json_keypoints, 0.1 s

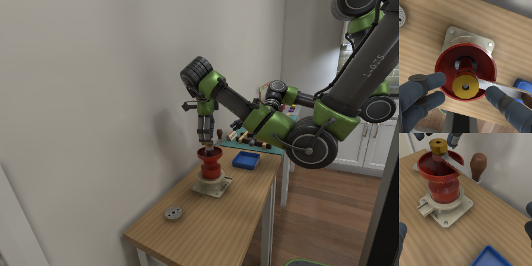R 426 -76 177, 70 42 -57, 59 -80 13, 126, tips 0 -75 146, 12 74 147, -12 74 147. L 528 48 205, 0 0 -100, 4 -100 0, 43, tips 0 30 145, 12 -30 147, -12 -30 147. Camera 314 666 462, 35 -87 -34, -94 -34 -8
{"right": {"points": [341.9, -127.1, 246.2, 383.3, -18.0, 168.0, 469.1, -134.8, 186.9], "thumb": [0.0, -74.9, 145.6], "index": [11.5, 73.6, 146.7], "middle": [-11.5, 73.6, 146.7]}, "left": {"points": [528.0, 47.9, 325.2, 529.1, 16.7, 205.1, 526.3, 79.6, 205.2], "thumb": [0.0, 30.5, 145.2], "index": [11.5, -29.6, 146.7], "middle": [-11.5, -29.6, 146.7]}}

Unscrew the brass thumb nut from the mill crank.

{"right": {"points": [341.8, -127.0, 246.2, 383.2, -17.9, 168.0, 469.0, -134.7, 186.9]}, "left": {"points": [528.2, 47.8, 311.5, 529.0, 16.5, 191.4, 526.7, 79.7, 191.6], "thumb": [0.0, 30.8, 145.3], "index": [11.5, -29.7, 146.0], "middle": [-11.5, -29.7, 146.0]}}
